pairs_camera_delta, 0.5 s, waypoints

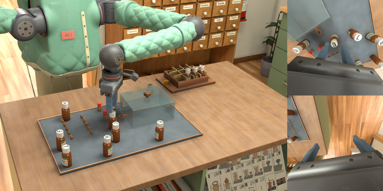R -597 -42 1191, -4 87 50, -83 25 -50, 110. L -120 41 1420, -3 87 49, -30 46 -83, 40. Base. Camera 861, 4 -87 -50

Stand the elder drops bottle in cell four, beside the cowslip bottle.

R: position x=+0 y=+0 z=+0 rotation rx=+0.0 ry=+0.0 rz=+0.1 | L: position x=+0 y=+22 z=+15 | base forward=+0 left=+0 turn_left=+0.0
